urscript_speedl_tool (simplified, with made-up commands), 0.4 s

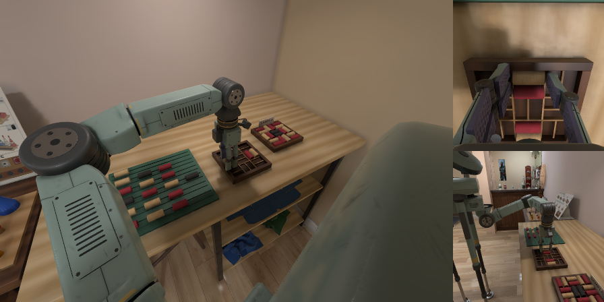R 3 431 460, 0 100 0, -49 0 87, 48. Base. Camera 474, 0 65 76, 100 0 0

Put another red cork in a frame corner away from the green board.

speedl(in_tool([0.000, 0.000, -0.015, 0.00, 0.00, 0.00]), a=5)
rq_move(139)
set_base([0.000, 0.000, 0.000])
